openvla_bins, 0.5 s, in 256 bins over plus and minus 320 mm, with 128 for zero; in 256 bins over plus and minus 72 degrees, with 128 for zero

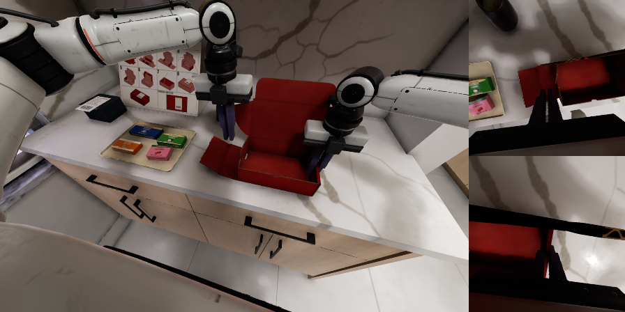R 243 46 484, 3 68 74, 96 17 -20, 9. L -16 -64 469, 7 68 73, 96 15 -23, 6. Base. Head 16 48. Camera 1346, 0 -67 -74

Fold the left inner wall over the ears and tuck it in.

128 129 129 129 127 129 0 112 122 128 126 132 124 80 128 128 128 128 128
